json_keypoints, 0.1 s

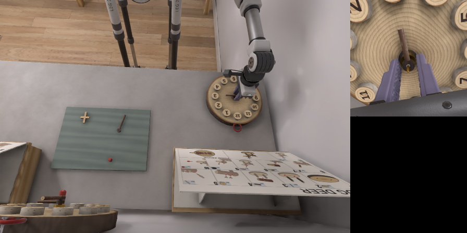R 579 397 834, -1 -1 -100, -100 4 1, 23. Base. Camera 970 70 1558, -38 7 -92, 5 100 5
{"arm": {"points": [579.6, 397.8, 954.4, 600.3, 395.8, 834.3, 557.5, 397.5, 834.5]}, "base": [0.0, 0.0, 0.000]}

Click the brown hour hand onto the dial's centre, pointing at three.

{"arm": {"points": [579.6, 397.8, 955.4, 603.8, 395.7, 835.2, 554.0, 397.6, 835.5]}, "base": [-0.1, 0.0, 0.000]}
